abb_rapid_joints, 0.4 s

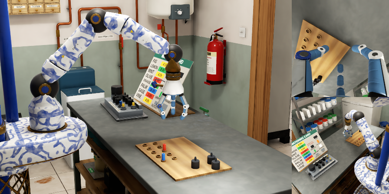R joints 9 35 -22 87 15 61 -35, 530 -203 114, 0 1 -100, 100 2 0, 68, tips 0 -42 146, 37 21 147, -36 21 147. Torso joints 540. Base. Camera -233 -1672 620, 39 89 -25, 91 -41 -2
MoveAbsJ [8.8,35.4,-21.7,87.0,15.0,60.8,-35.4], vmax, fine, tool0;
g_MoveTo 67.8;
Set_thumb [0.0,-41.7,146.4];
Set_index [36.7,21.0,146.7];
Set_middle [-36.2,21.0,146.9];
Set_torso [540.1];
Set_base [0.0,0.0,0.0];

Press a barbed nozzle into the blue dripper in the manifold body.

MoveAbsJ [22.1,43.9,-17.7,73.8,14.0,64.4,-64.8], vmax, fine, tool0;
g_MoveTo 68.3;
Set_thumb [0.0,-41.3,146.4];
Set_index [36.7,21.0,146.8];
Set_middle [-35.6,22.0,147.0];
Set_base [0.1,0.0,0.0];
